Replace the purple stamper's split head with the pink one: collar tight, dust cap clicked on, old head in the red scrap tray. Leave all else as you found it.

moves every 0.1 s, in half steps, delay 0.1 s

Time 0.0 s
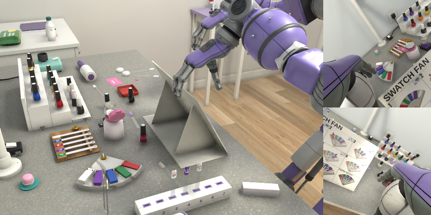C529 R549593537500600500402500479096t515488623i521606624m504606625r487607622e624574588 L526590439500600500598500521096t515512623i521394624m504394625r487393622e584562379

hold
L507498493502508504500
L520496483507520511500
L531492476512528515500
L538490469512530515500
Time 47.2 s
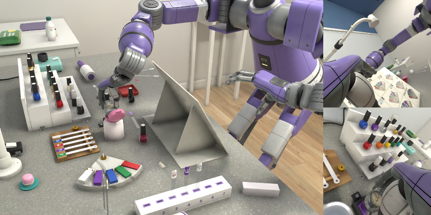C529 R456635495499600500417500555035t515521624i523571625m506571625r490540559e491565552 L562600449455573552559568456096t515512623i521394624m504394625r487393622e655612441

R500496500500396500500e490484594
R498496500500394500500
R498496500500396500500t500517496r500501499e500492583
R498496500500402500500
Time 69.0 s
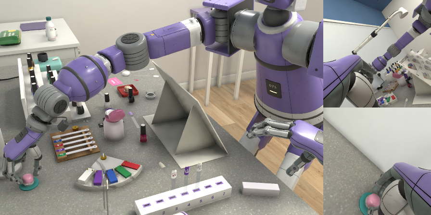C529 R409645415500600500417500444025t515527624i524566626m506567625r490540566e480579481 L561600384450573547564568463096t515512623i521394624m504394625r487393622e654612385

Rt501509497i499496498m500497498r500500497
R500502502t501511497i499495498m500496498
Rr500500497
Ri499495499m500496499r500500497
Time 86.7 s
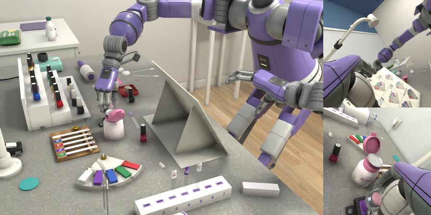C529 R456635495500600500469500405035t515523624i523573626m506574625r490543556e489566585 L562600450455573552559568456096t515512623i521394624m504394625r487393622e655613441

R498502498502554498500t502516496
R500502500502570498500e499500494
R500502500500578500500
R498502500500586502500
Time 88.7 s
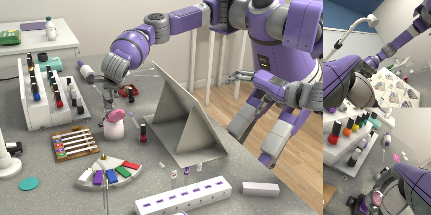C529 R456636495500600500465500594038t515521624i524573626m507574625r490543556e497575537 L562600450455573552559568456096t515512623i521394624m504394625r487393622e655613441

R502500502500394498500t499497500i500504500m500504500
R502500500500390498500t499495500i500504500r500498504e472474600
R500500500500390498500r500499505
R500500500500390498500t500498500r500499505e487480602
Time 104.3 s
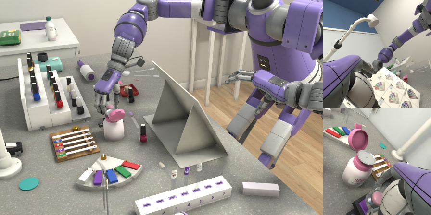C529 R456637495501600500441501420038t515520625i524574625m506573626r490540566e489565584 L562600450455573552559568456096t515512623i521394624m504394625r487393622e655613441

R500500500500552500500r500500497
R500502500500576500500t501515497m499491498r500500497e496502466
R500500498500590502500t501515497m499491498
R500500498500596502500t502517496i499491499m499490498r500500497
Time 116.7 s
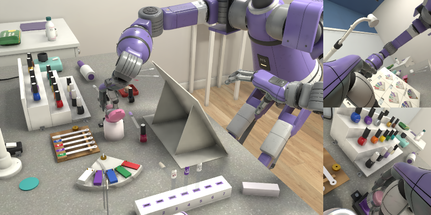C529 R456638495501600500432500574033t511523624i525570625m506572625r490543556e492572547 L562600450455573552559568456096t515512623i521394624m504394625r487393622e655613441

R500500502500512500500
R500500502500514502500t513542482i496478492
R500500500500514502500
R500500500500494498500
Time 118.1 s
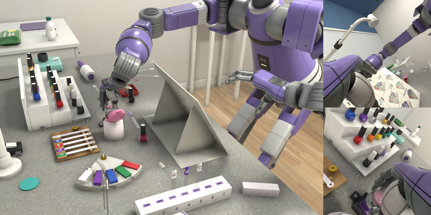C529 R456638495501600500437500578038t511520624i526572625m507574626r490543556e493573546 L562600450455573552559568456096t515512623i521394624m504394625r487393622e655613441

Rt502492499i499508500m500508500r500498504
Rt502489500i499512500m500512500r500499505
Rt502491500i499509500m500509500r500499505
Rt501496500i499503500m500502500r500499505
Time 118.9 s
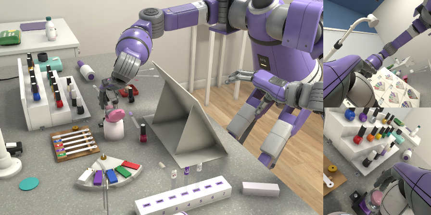C529 R456638495501600500437500578059t514510624i524583625m507584626r490541565e493573546 L562600450455573552559568456096t515512623i521394624m504394625r487393622e655613441

R500496500
R500496500
R500484500
R500468500
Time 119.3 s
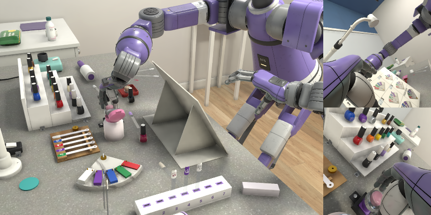C529 R456637495501600500437500578059t515510624i524583625m507584626r490540566e493573546 L562600450455573552559568456096t515512623i521394624m504394625r487393622e655613441

R500446500
R502424502e495456507
R508416503e497436508
R517420506e499430510
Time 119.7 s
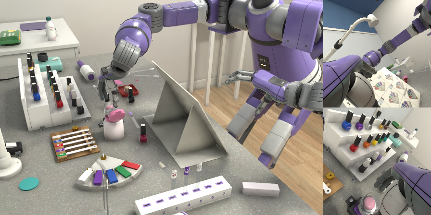C529 R456626495501600500437501578059t515510624i524583625m507584626r490540566e492567547 L562600450455573552559568456096t515512623i521394624m504394625r487393622e655613441

R526438511e500440514
R532460514e500450516 Le498502500
R526482511e502468514
R513494504
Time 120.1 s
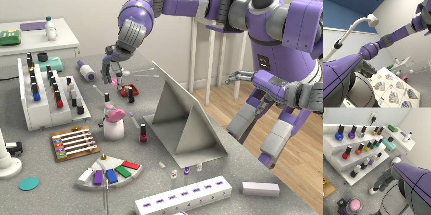C529 R461612497500600500437500578059t515510624i524583625m507584626r490540566e492554550 L562600450455573552559568456096t515512623i521394624m504394625r487393622e655613441

hold
R500500500
hold
hold
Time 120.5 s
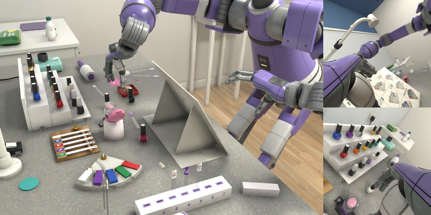C529 R463612498501600500437500578059t515510624i524583625m507584626r490540566e492552551 L562600450455573552559568456096t515512623i521394624m504394625r487393622e655613441

hold
hold
hold
hold
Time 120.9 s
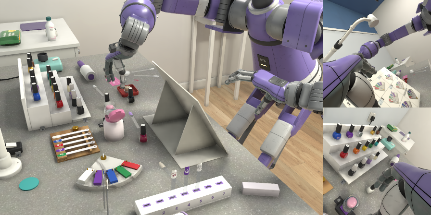C529 R463612498501600500437500578059t515510624i524583625m507584626r490540566e492552551 L562600450455573552559568456096t515512623i521394624m504394625r487393622e655613441

hold
hold
hold
hold
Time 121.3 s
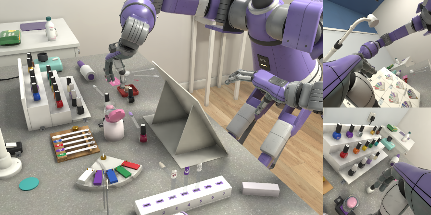C529 R463612498501600500437500578059t515510624i524583625m507584626r490540566e492552551 L562600450455573552559568456096t515512623i521394624m504394625r487393622e655613441

done
